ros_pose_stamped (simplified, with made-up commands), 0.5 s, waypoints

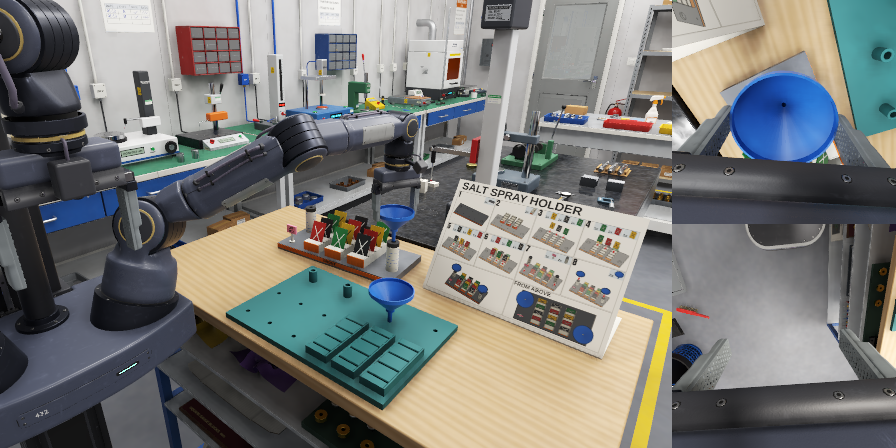R 376 -29 381, 0 0 -100, 0 100 0, 110. L 301 731 188, 0 0 -100, -43 -90 0, 99. Base. Camera 869 -176 601, -60 70 -39, 76 65 0
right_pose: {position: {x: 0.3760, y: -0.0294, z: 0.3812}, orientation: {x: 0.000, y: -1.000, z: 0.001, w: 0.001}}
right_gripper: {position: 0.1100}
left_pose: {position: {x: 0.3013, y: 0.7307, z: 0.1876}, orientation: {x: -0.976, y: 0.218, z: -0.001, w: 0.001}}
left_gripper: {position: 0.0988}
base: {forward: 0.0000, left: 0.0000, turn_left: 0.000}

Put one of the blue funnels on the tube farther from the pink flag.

right_pose: {position: {x: 0.3761, y: -0.0292, z: 0.3812}, orientation: {x: 0.000, y: -1.000, z: 0.001, w: 0.001}}
left_pose: {position: {x: 0.3007, y: 0.7308, z: 0.1637}, orientation: {x: -0.976, y: 0.218, z: -0.001, w: 0.001}}
left_gripper: {position: 0.0890}
base: {forward: -0.0001, left: 0.0002, turn_left: -0.001}
